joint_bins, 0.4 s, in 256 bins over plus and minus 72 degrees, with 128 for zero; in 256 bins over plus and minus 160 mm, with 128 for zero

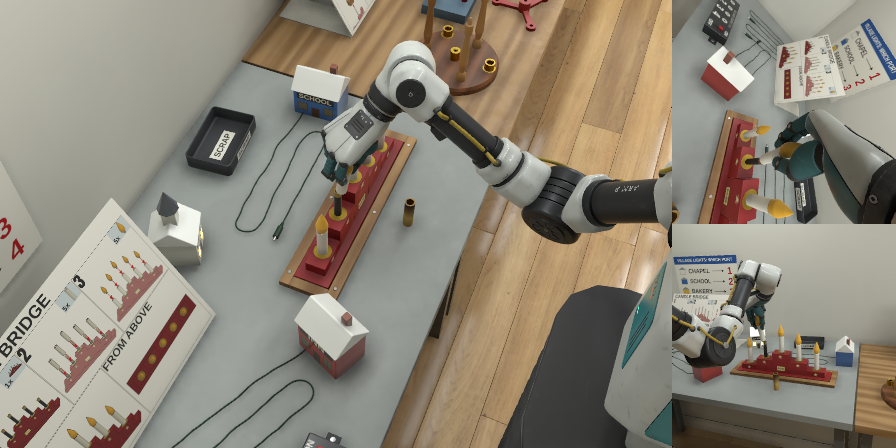R joints 29 20 97 48 -96 -57, 542 -265 211, 21 -10 -97, 42 91 0, 11, tips 15 33 125, 24 58 125, 6 58 126, -10 43 55, -22 42 51. Torso joints 456. Base. Camera 205 518 1236, 24 -53 -81, -91 -41 0

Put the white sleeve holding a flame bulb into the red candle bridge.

127 128 128 128 130 127 0 128 128 128 128 128 128 128 128 128 128 128 128 128 128 128 128 128 128 128
